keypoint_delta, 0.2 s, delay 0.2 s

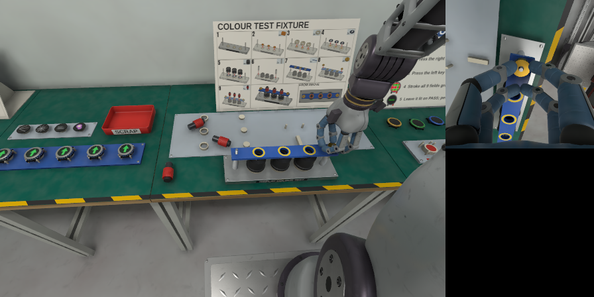R 305 435 369, 1 100 1, 27 1 -96, 15, tips 21 -10 143, 18 21 147, -18 7 143, -18 -7 143. Base. Head -4 51. Camera 546, 0 78 63, 100 0 0

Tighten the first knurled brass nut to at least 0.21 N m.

R499487501493500511502500483t498488502i500505500m500512502r500488502
